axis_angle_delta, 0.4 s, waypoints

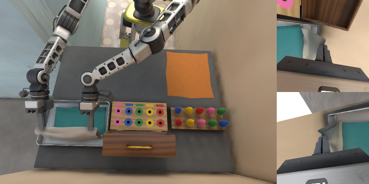R 774 -187 912, 81 27 -52, -50 -17 -85, 2. L 708 8 912, 81 27 -52, 49 16 85, 2. Base. Camera 733 215 1561, -36 -11 -93, -34 94 2

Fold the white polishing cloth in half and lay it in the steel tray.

right position: -3.0 -1.1 -2.2; rotation: -0.32 0.95 -0.01 10.0; gripper: 0.2
left position: -3.0 -1.0 -2.2; rotation: -0.32 0.95 -0.01 10.0; gripper: 0.1
